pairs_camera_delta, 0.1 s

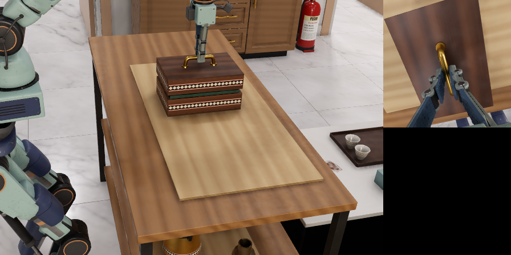R 28 -240 1711, -4 85 53, 27 52 -81, 12. Base. Camera 897, 4 -84 -54

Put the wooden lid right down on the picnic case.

position x=+1 y=+2 z=+2 rotation rx=+0.5 ry=+0.1 rz=-0.1 grip=-12
